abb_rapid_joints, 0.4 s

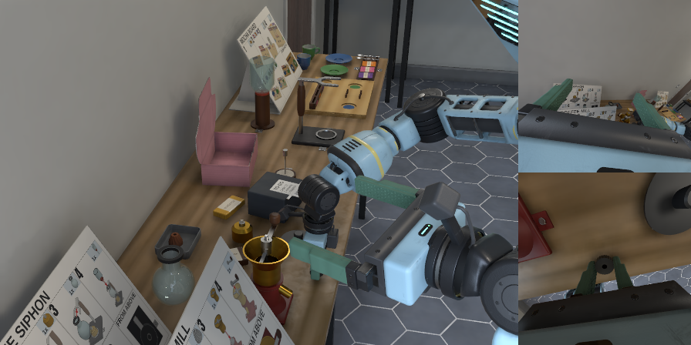R joints 83 41 -101 82 79 -67 -134, 488 -278 822, -1 -1 -100, -3 -100 1, 30. L joints 44 58 30 131 -95 75 23, 380 362 1400, 89 -46 -7, -44 -88 16, 110. Torso joints 505. Base. Camera 315 949 1792, 21 -84 -50, -97 -23 -2
T_ROB_R: MoveAbsJ [82.6,41.3,-100.6,82.1,78.6,-66.9,-133.6], vmax, fine, tool0;
T_ROB_R: g_MoveTo 30.3;
T_ROB_L: MoveAbsJ [43.9,58.3,30.3,131.1,-95.1,75.1,23.3], vmax, fine, tool0;
T_ROB_L: g_MoveTo 110.0;
Set_torso [505.3];
Set_base [0.0,0.0,0.0];

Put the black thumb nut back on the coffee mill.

T_ROB_R: MoveAbsJ [89.2,42.6,-98.0,87.4,81.8,-74.6,-136.6], vmax, fine, tool0;
T_ROB_R: g_MoveTo 0.4;
T_ROB_L: MoveAbsJ [43.8,58.2,30.4,131.1,-95.2,75.2,23.3], vmax, fine, tool0;
Set_base [0.0,-0.1,0.0];
